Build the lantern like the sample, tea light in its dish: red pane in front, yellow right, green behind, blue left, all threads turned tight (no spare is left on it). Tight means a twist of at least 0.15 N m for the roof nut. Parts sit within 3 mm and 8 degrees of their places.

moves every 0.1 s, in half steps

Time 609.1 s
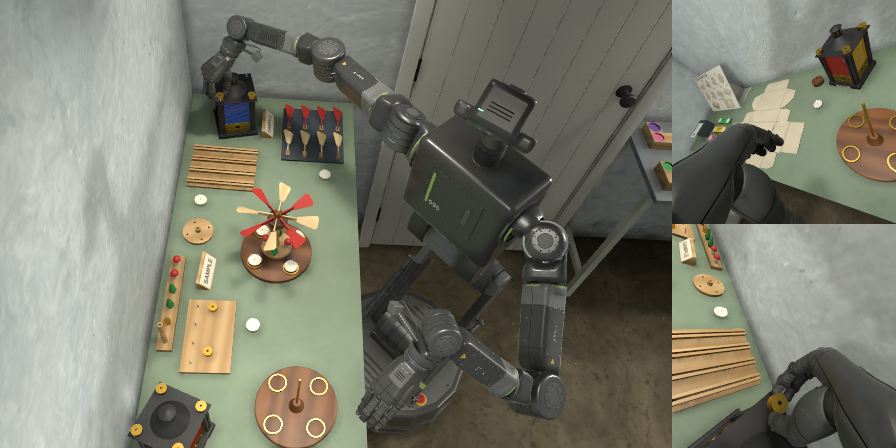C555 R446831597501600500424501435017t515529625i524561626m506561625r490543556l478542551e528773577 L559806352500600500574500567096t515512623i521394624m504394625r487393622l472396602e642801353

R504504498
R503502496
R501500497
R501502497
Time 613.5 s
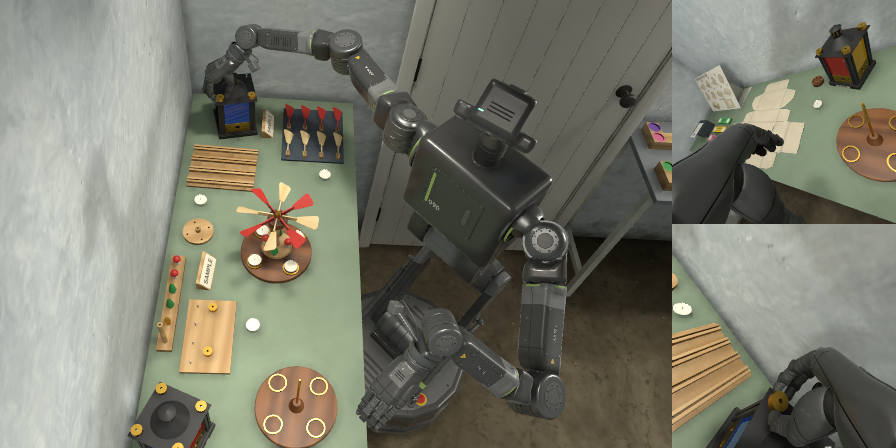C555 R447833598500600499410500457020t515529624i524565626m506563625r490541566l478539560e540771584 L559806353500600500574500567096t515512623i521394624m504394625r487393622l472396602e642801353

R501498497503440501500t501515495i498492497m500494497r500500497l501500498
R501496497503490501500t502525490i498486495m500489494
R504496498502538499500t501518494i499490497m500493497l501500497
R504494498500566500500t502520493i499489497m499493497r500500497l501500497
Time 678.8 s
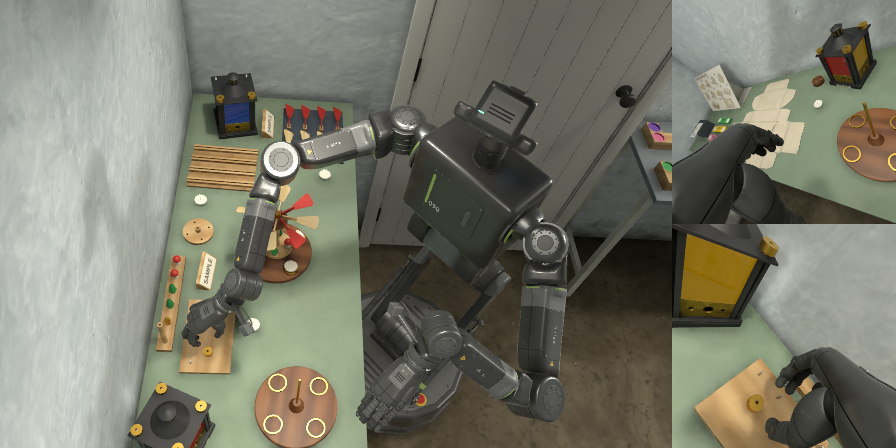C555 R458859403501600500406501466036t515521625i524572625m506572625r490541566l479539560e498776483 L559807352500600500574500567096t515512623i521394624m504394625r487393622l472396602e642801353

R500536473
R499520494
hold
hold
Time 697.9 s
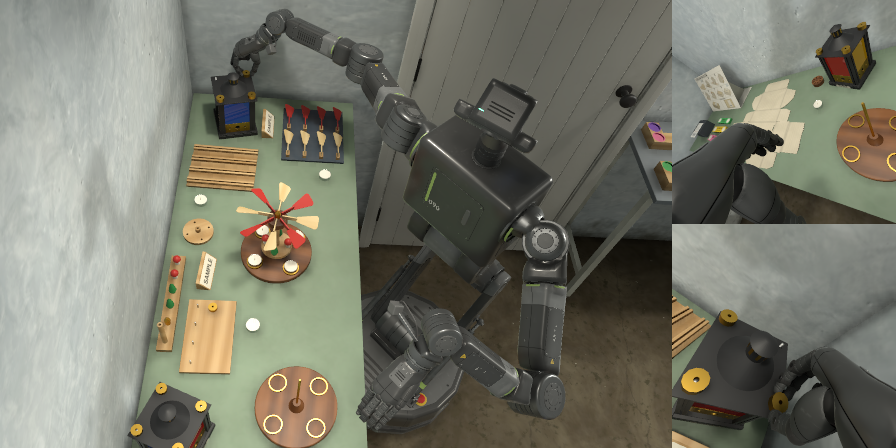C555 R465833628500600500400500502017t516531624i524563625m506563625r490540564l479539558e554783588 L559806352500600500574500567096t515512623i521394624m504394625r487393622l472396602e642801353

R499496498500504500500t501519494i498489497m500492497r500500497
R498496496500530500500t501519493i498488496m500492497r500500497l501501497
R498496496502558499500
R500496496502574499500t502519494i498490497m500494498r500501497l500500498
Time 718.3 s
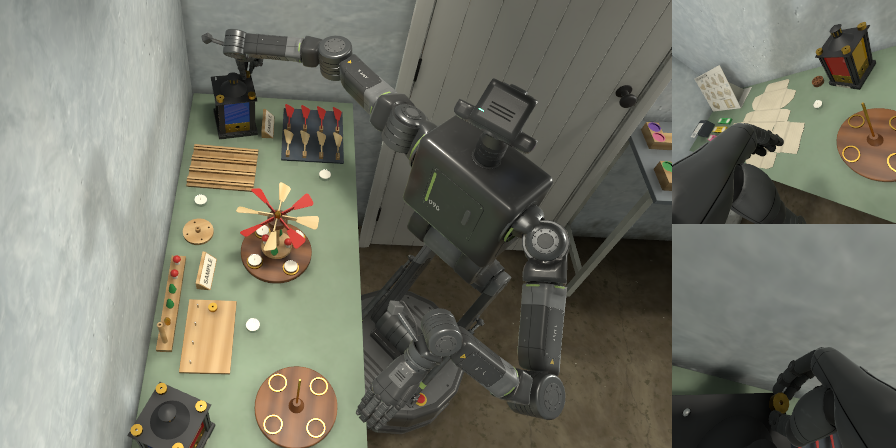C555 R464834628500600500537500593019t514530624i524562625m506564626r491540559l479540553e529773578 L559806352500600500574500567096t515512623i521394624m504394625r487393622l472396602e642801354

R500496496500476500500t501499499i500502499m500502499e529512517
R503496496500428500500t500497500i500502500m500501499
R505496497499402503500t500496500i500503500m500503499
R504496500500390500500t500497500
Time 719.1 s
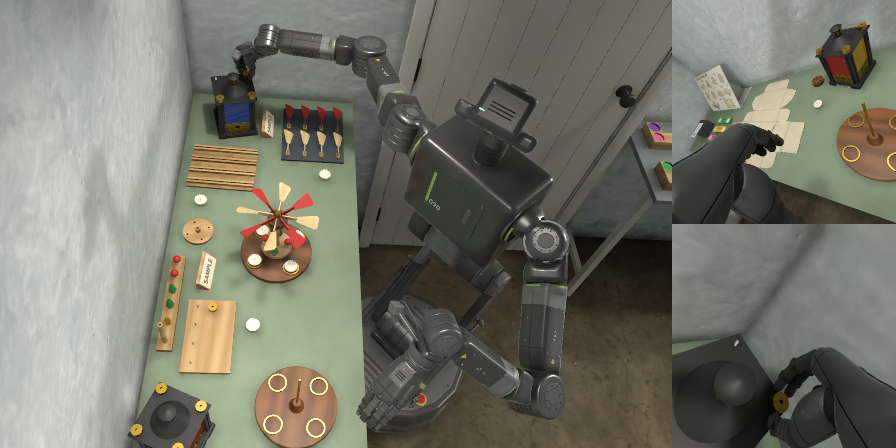C555 R464833627501600500431500572027t515526624i524567625m506568625r491540561l479539556e557778590 L559806352500600500574500567096t515512623i521394624m504394625r487393622l472396602e642801354

R500498500499418503500t500503501i499496501m500496501
R500498500501422502500i499495500
R500496500500422500500t500505500m500496500
R501498497500428500500t500504499i500496499m500499499
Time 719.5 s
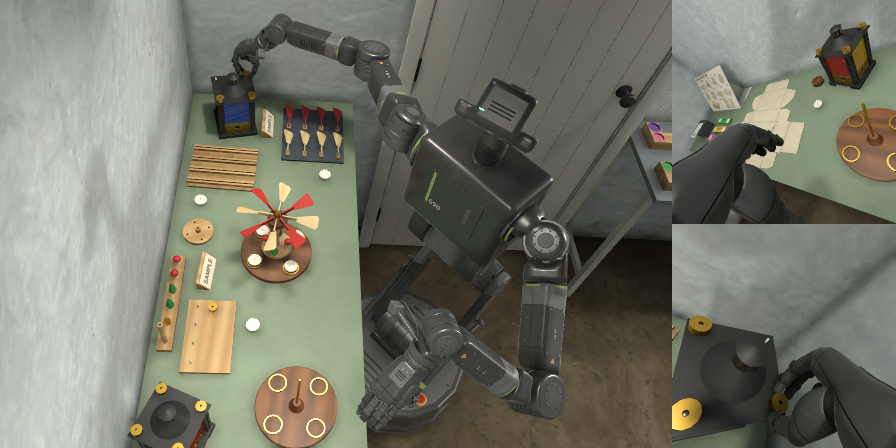C555 R464833628500600500403500525021t515529625i523563626m506564626r491540566l478539559e558782589 L559806353500600500574500567096t515512623i521394624m504394625r487393622l472396602e642801354

R501498497500476500500t501513497i499492498m500495498r499500498l500501498
R501498497503532501500t501521492i499488496m500491496r500500497l501500497
R501496497502566499500t502524491i498488496m500491496l501501497e530476510
R501496497500576500500t502523492m500491496r500500497l501501497
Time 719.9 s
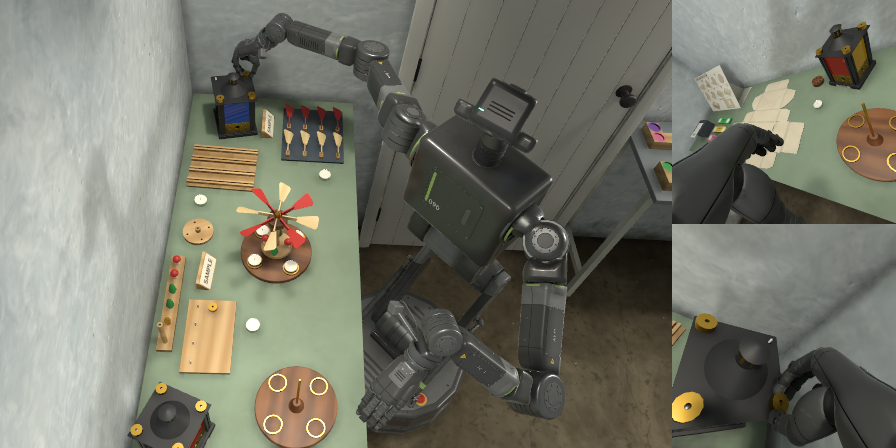C555 R465834627500600500406500533016t515531624i524561625m506563625r490540563l479539557e559780590 L559806352500600500574500567096t515512623i521394624m504394625r487393622l472396602e642801354

R499496498500582500500t502520493r500500497e496484502
R498496496500588500500t502514496i499492498m500494498l500500498
R498498496500600500500t502513496r500500497l500500498
R498498496500608500500t502514496l500500498e434486484
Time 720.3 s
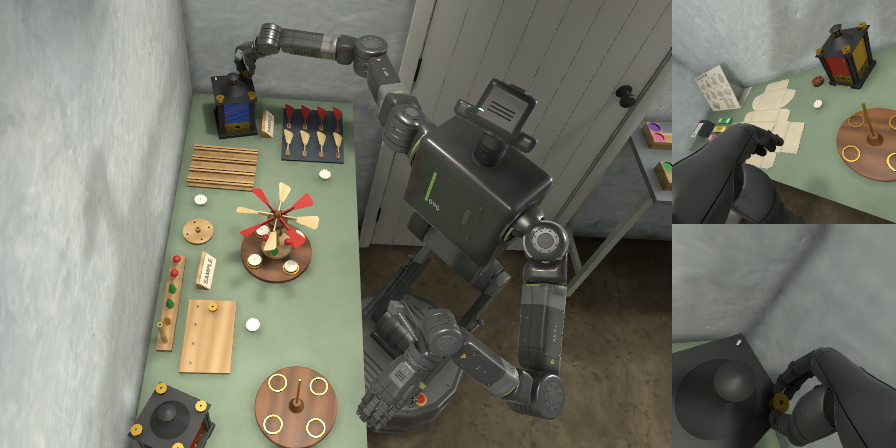C555 R464834627500600500434500575016t515531624i524561625m506563625r490540561l479540555e556777590 L559806352500600500574500567096t515512623i521394624m504394625r487393622l472396602e642801353

R498498496500616500500r500501497l500501498
R498498496500616500500t502511497i498494498m500495498
R498498496501608497500t501504499i499498499m500498499r500500501l501500500
R500500496501596497500t501500500i500501500m500501500l500499501
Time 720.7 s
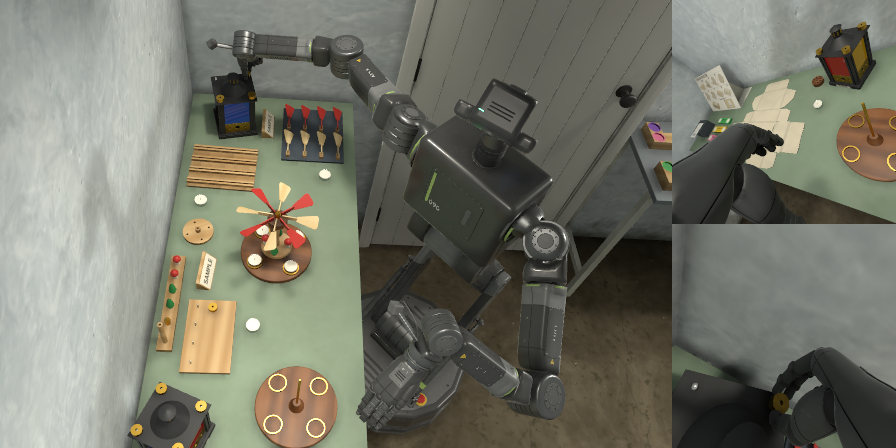C555 R464834628500600500515500599017t514530624i524561625m507563625r491541558l479541552e537774583 L559806352500600500574500567096t515512623i521394624m504394625r487393622l472396602e642801353

R499498494500568500500t501499500i501502500m500501500
R500496496500508500500t501498500i500502500m500502500
R503496496498450501500t500497500i500502500m500502500e559516538
R505496497498412501500t500496500i500504500m500503500
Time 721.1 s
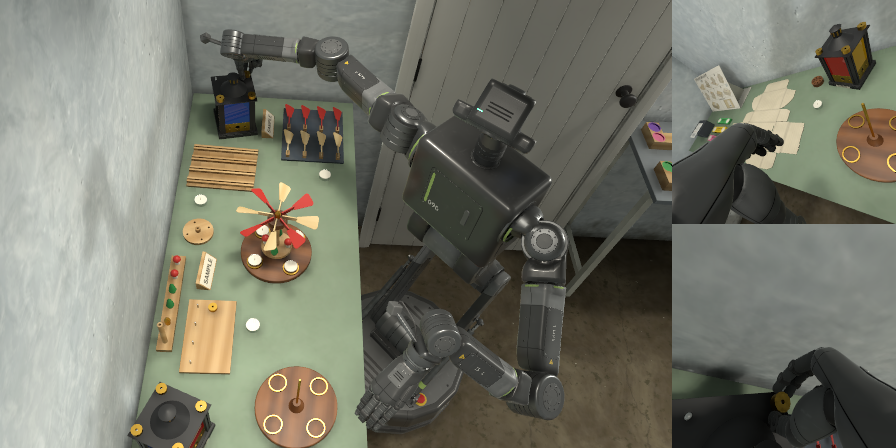C555 R464834627501600500528500596022t515528624i524564626m507567625r491540559l478540553e533774580 L559807352500600500574500567096t515512623i521394624m504394625r487393622l472396602e642801353

R504496500500394500500i500503500e612526549
R504496498500386500500i500503500m500501500r500500501l500500501
R501496497501384502500i499502500m500499500r500500502l501499502
R499496498501392502500r500499503l501498503
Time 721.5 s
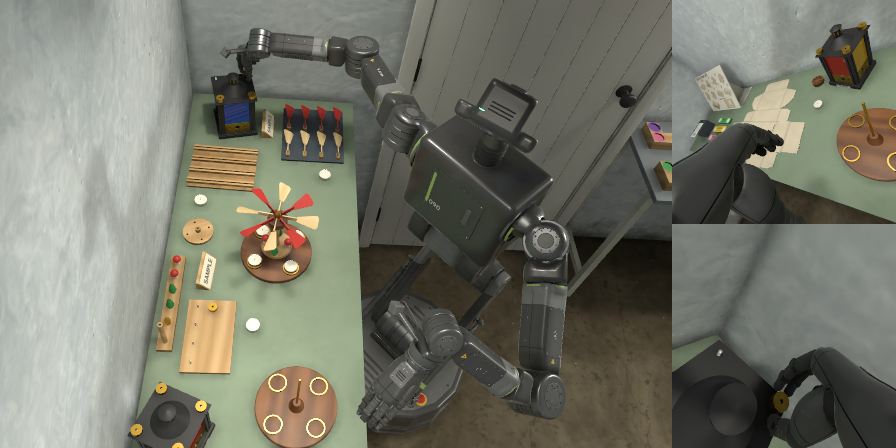C555 R464834627501600500453500588028t515525624i524568626m507569625r491540560l478540554e553777589 L559806352500600500574500567096t515512623i521394624m504394625r487393622l472396602e642801353

R500498500501404502500r500499503
R500498500498412501500l500500502
R500498500498418501500r500500502l500500502
R500496500499422503500t500505500i500494500m500495500r499501503l500501503e489532492
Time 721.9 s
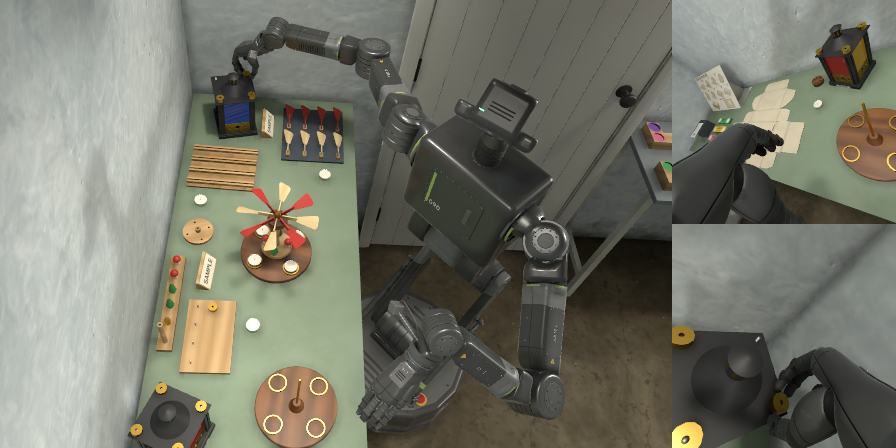C555 R464834627501600500410501544028t515525624i524568626m507568625r491539563l479538557e559780590 L559806353500600500574500567096t515512623i521394624m504394625r487393622l472396602e642801354

R500498500501422502500
R501498497500436500500m500495500
R498498496502464499500t500503499m500499499
Rt502515495i499492497m499494497r500500498l500500498
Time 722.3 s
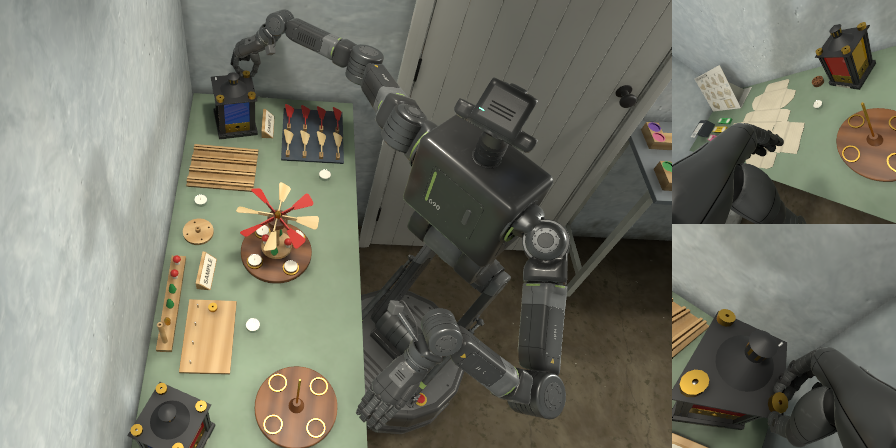C555 R464834628500600500400500504020t515528624i524563626m507563625r490540566l479539560e554784588 L559806353500600500574500567096t515512623i521394624m504394625r487393622l472396602e642801354

Rt503527490i498487495m499489495r500500497
R501496497501498502500t502522493i498490497m499492497l501500497
Rt502520494i498490497r500500497l501501497
R500496496500500500500t502519494r500500497
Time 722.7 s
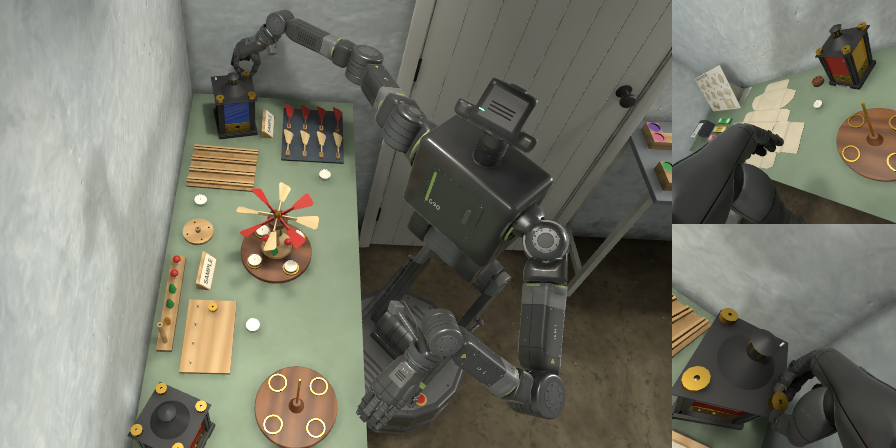C555 R465834628499600500400499502016t515531624i523563625m506562624r490540563l479539556e554784588 L559806352500600500574500567096t515512623i521394624m504394625r487393622l472396602e642801354

R498496496i498489496m500492497l501501498
R498496496500504500500t502514496i499491497m500495498r500500497l500500498
R498496496500528500500t502513496i499492497l500500498
R500496496500556500500t502515495r500501497l500500498
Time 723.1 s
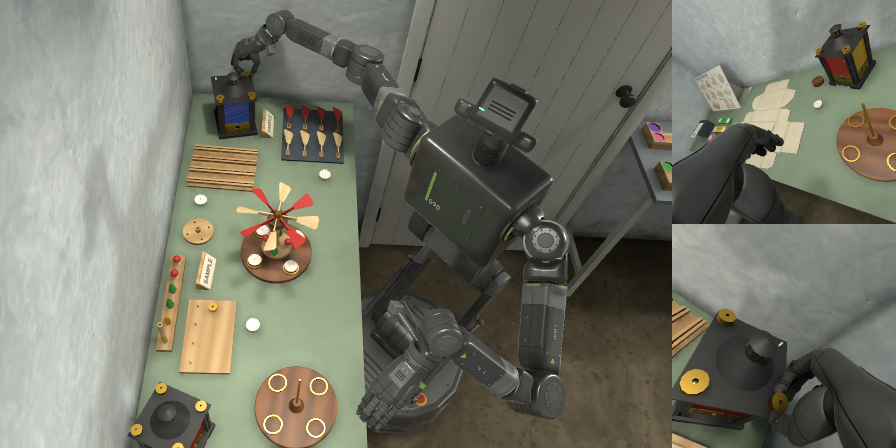C555 R464834628500600500400500509017t514530624i524562625m506561624r490540559l479540554e555784588 L559806353500600500574500567096t515512623i521394624m504394625r487393622l472396602e642801354

R500496496500572500500t502514496i499493498l500501498
R500496496500576500500t502513496i499494498m500496498r500501498
R500496496500580500500t503514496i499493498m500495498r500501498e500470504
R498496496500584500500t503517495i498491498m500493498r500501499l500501499
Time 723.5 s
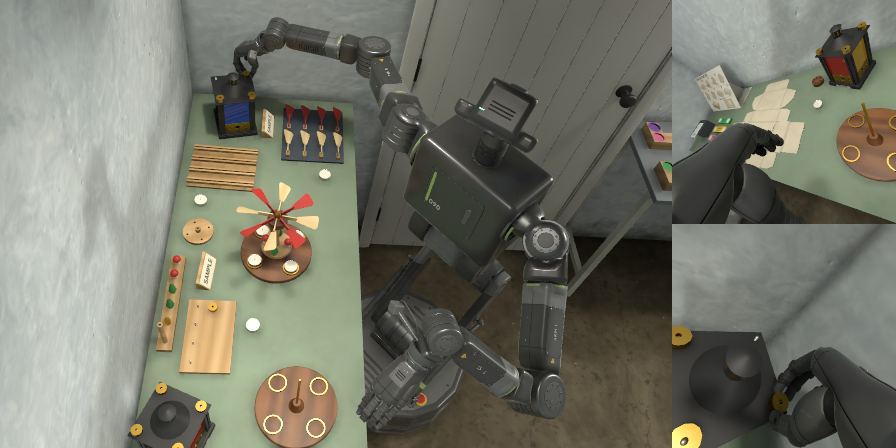C555 R465834628500600500418500557017t514531624i524563625m506562624r490541557l478541552e559778590 L559806352500600500574500567096t515512623i521394624m504394625r487393622l472396602e642801354

R497496495500594500500t503520494i498489497m500491497r500501499
R497496495500608500500t503521493i498488496r500502499e438486484
R497496495500616500500t503519493i499489496m500492496
R496498496500618500500t503515495i499491497m500494497
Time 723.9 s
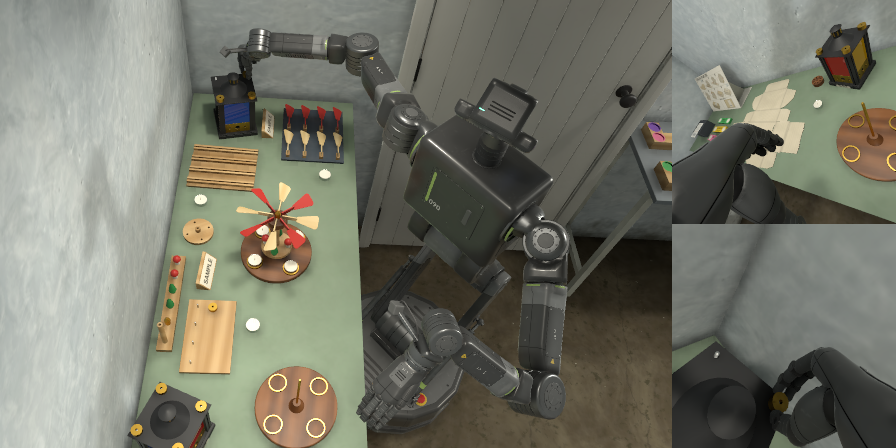C555 R464834627500600500475500597016t513531624i524562625m506562625r490543556l478542551e548775588 L559806353500600500574500567096t515512623i521394624m504394625r487393622l472396602e642801354

R497498495500608500500t502506498i499497499m500497499r500499500
R497498495499598498500t501500500i499501500m500500501
R498498496499574498500t501499500i500502500m500501500
R498496496499514498500t501499500i500502500m500502500
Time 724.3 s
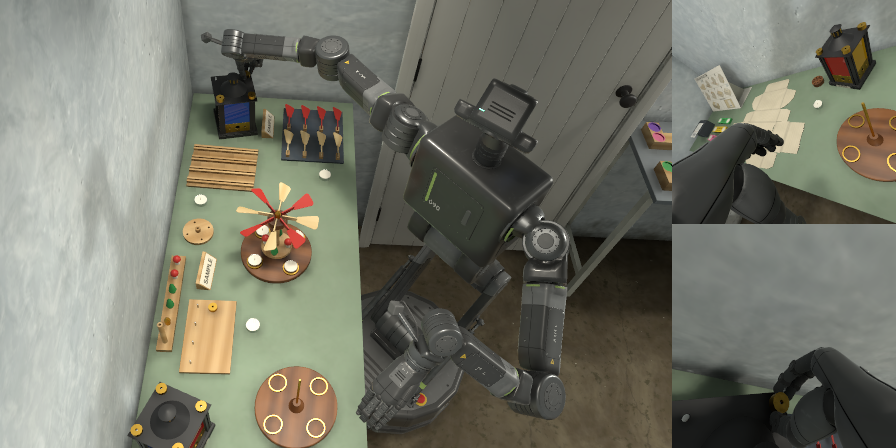C555 R464834627500600500539500592020t513529624i523563625m506564625r490542556l478542551e528772578 L559806352500600500574500567096t515512623i521394624m504394625r487393622l472396602e642801354

R500496496500456500500t501498500i500503500m500502499e556516532
R505496497498418501500t500497500i500504500m500502499
R505496497498398501500
R504496498500388500500
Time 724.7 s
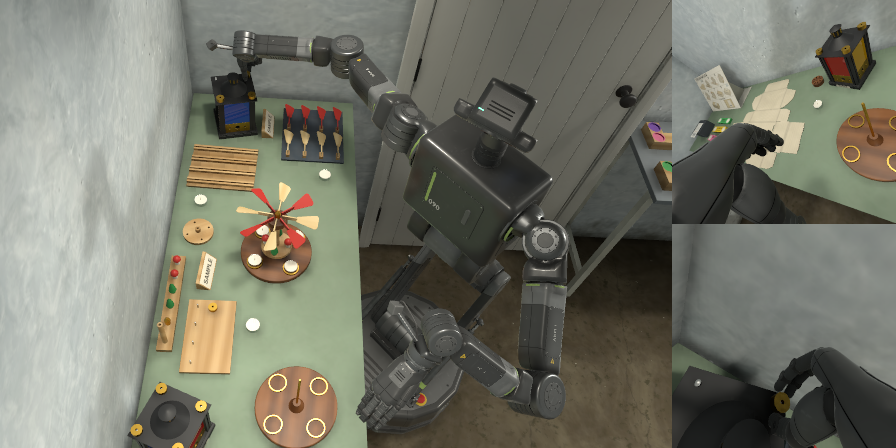C555 R464834627500600500493500600026t514527624i524568625m506567624r490542556l478542551e543775586 L559806352500600500574500567096t515512623i521394624m504394625r487393622l472396602e642801354

R504496498501386502500i500501500r500499502l500499501
R501496497500392500500t501499500m500501501r500499504
R502498499498400501500l501498505e552518510
R500498500499412503500t501504501i500496500m500497501r500499508l501498508
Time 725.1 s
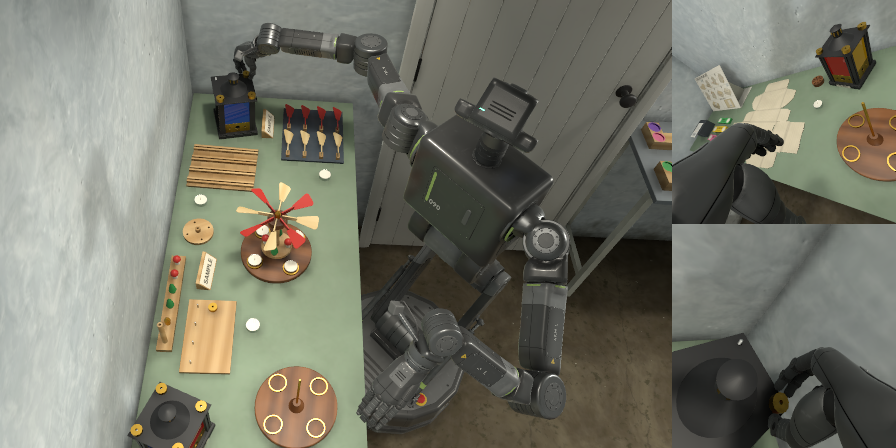C555 R464833627501600500427500568028t514526624i524568625m506568625r490541559l478540553e558777590 L559806352500600500574500567096t515512623i521394624m504394625r487393622l472396602e642801354

R500498500499420503500t501504500i500495500m500495500
R499496498500424500500t501504500i500495500m500495500
R499498498500422500500i500499500m500499500
R499498498500442500500t501512497i499496499m500496498r500500499l500500499
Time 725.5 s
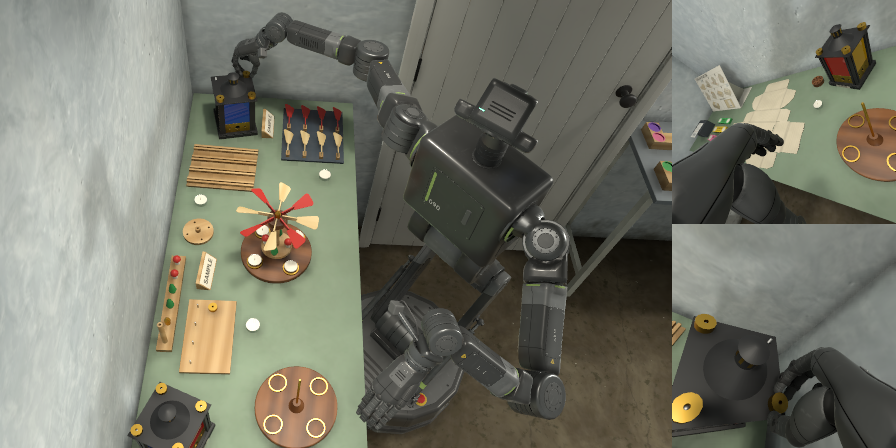C555 R464833628500600500402500521020t516529624i524564626m506564625r490540565l479539560e557782589 L559806352500600500574500567096t515512623i521394624m504394625r487393622l472396602e642801353

R499498498501498502500t502524491i498490496m500490495r500500497l501500497
R500498496502550499500t503531487i498485495m499487494e526488507
R502496495502574499500i499487495m499490495r500500497l501501497
R499496494500578500500t503529488i498485495m499489495r500500497l501500497
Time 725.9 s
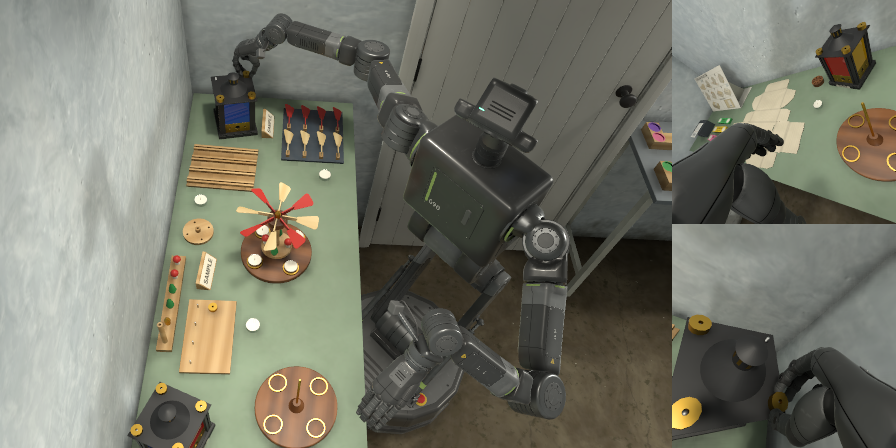C555 R465834628500600500408500539015t515532623i524563625m506561624r491540562l479539557e559780590 L559806353500600500574500567096t515512623i521394624m504394625r487393622l472396602e642801354

R497496495501582502500t504527489i498486495e490476503
R497496495500592500500t504525491i498487496m500490496r499500497l500500498
R497498495502602499500t504522492i498489496m500491497l500500498e447490488
R497498495502612499500t504520493i498490497m500493497r500501497
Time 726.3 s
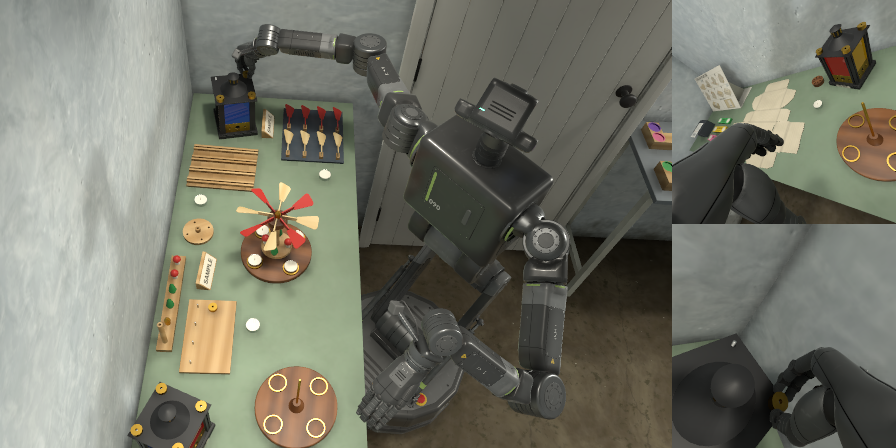C555 R465834627500600499448500585015t514532624i524563625m506561624r490540559l479539554e555776590 L559806352500600500574500567096t515512623i521394624m504394625r487393622l472396602e642801354

R496498496502616499500t503518494i498491497m500493497r500501498l500501498
R496498497499612498500t502511497i499494498m500496498r500500499l500501499
R496498497499602498500t500502500i500499500m500499500r500499501l500500501
R497500495501590497500t501500500i501501500m500501500
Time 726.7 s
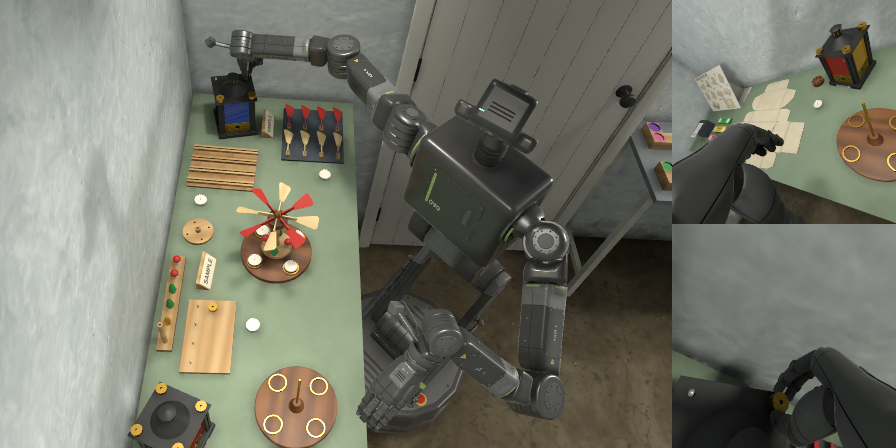C555 R464834627500600499522501598017t513531624i523563625m506562624r490540558l479540552e535773582 L559806352500600500574500567096t515512623i521394624m504394625r487393622l472396602e642801354

R498498496501544497500t501499500i501502500m500501500
R500496496500480500500t501499500i500502500m500502500
R504496498500432500500t501498500i500503500m500501500e583518550
R505494497500406500500t500497500i500503500m500502500
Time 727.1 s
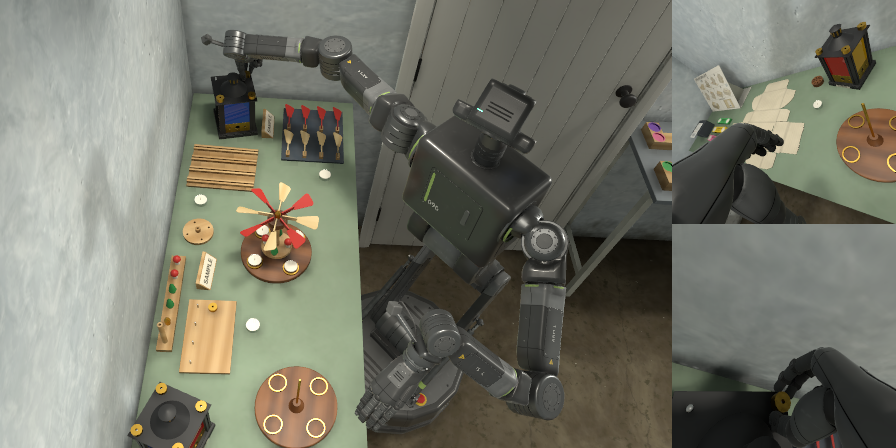C555 R464834627500600500521500598022t514529624i524566625m505565625r490540559l479540553e535774582 L559807352500600500574500567096t515512623i521394624m504394625r487393622l472396602e642801353

R504494498500392500500i500502500
R504496498498386501500i499500500m500501499e603514536
R502498499501386502500t501499500i500499500r500500502l500500501
R501498497501396502500t501499500i500500501m500501500l500500503
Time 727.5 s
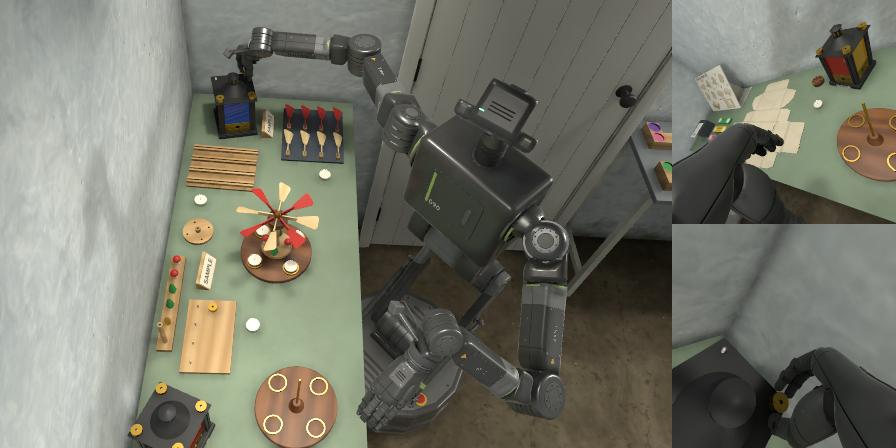C555 R464834627501600500447500585026t514527624i523567625m505567624r490540559l478539554e555776589 L559806352500600500574500567096t515512623i521394624m504394625r487393622l472396602e642801353

R499498498501406502500t501501500i500499500m501501501r500501507l500500506e537522506
R500498500498416501500t501504500i500495500m501498501
R500498500498420501500i500494500m501497501
R500498500500422500500t500504500m500496500
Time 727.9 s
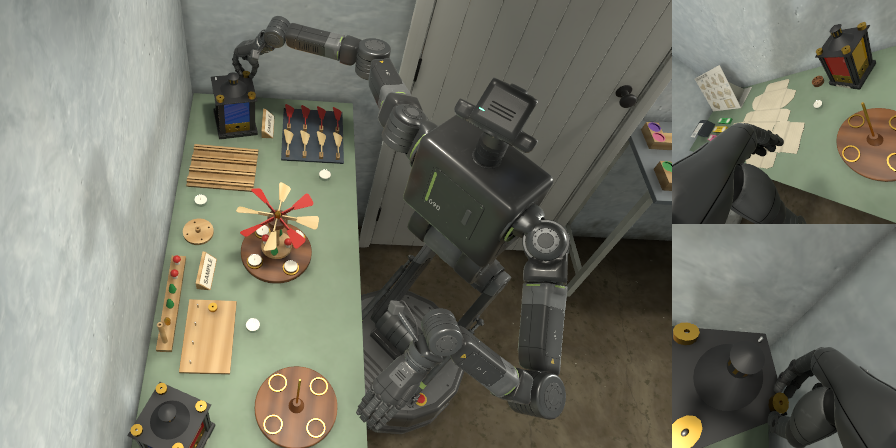C555 R464834628500600500408500539021t515528624i524564626m506566625r490541566l478539559e559780590 L559806352500600500574500567096t515512623i521394624m504394625r487393622l472396602e642801354

R499498498500426500500t500502500i500499500m500499500
R501498497500470500500t501515495i499493497m499495497r500500498l501500498
R500498496501528502500t502526490i498487495m499490495r500500497
R503496496503566501500t502528489i498487495m499489495l501500497
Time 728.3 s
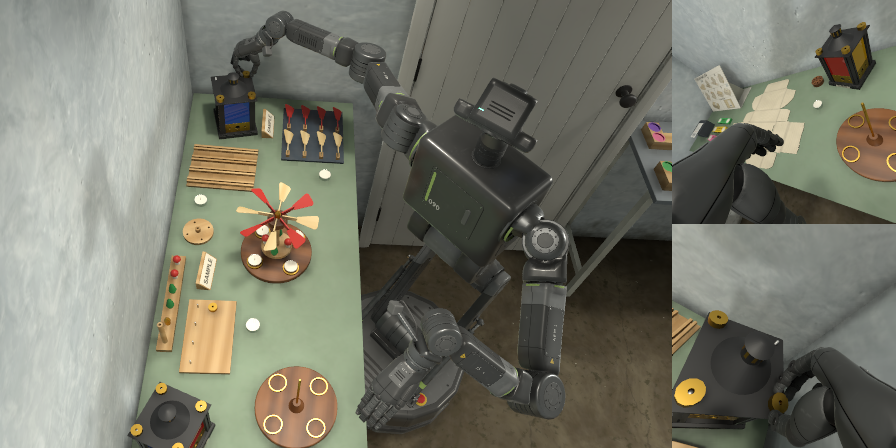C555 R464834628500600499402500519016t515531624i524563625m506562623r491541564l479539558e557782589 L559806353500600500574500567096t515512623i521394624m504394625r487393622l472396602e642801354

R500496496502576499500t503528489i497485495r499500497e515472508
R498496496502580499500i497484494m500490496r499500497l500500498e501480502
R498496496500586500500t504525490l500500498
R498496496500598500500t504523491i498486495m501491497r500500497l500500498e461484493
